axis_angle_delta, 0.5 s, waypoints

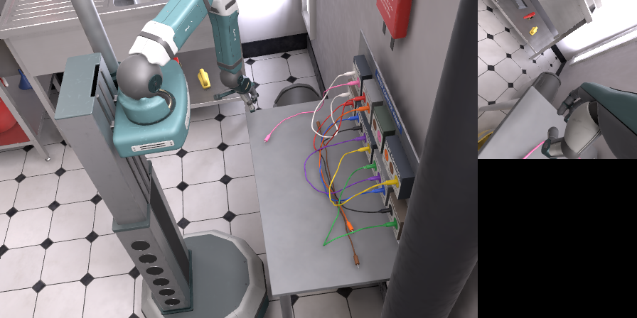R 345 329 99, 27 -22 -94, 20 97 -17, 15, tips 17 26 107, 17 68 108, 6 44 75. Camera 326 -975 1359, -4 64 -76, 99 -9 -13

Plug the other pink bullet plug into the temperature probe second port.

position: -0.4 -2.9 -1.9; rotation: 0.44 0.27 -0.86 35.9; gripper: 1.3; thumb: 0.0 0.1 0.0; index: 0.0 -0.1 0.0; middle: 0.0 0.0 0.0
